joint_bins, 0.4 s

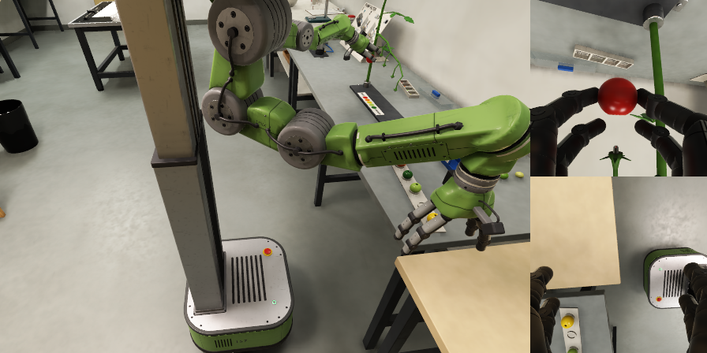R joints 33 -17 83 50 114 155 -96, 427 -418 974, 0 0 -100, -100 4 0, 126, tips 18 -74 147, 18 74 147, -18 74 147, -18 -74 147. L joints 43 39 25 28 45 -51 -116, 701 653 981, 79 24 -57, -29 96 0, 31, tips 18 22 146, 18 -25 146, -18 -21 147, -18 26 147. Torso joints 740. Base. Camera 48 -768 1456, 8 77 -63, 99 -10 -1

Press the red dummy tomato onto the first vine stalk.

128 128 128 128 128 128 128 255 128 128 128 128 128 128 128 128 128 128 128 128 127 129 135 128 124 119 138 33 128 128 128 128 128 128 128 128 128 128 128 128 128 128 128 128
